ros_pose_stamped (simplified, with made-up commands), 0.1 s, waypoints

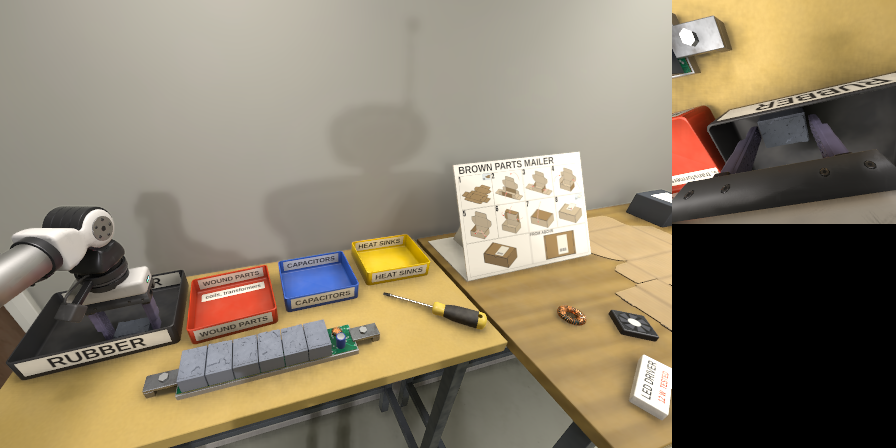R 711 279 883, 1 0 -100, -10 99 0, 67. Base. Camera 258 -19 1338, 84 -18 -51, -21 -98 0
pose: {position: {x: 0.7114, y: 0.2785, z: 0.8828}, orientation: {x: -0.052, y: 0.999, z: -0.001, w: 0.003}}
gripper: {position: 0.0671}
base: {forward: 0.0000, left: 0.0000, turn_left: 0.000}

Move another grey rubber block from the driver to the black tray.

pose: {position: {x: 0.7114, y: 0.2785, z: 0.9128}, orientation: {x: -0.050, y: 0.999, z: -0.001, w: 0.004}}
gripper: {position: 0.0731}
base: {forward: -0.0002, left: 0.0003, turn_left: 0.000}
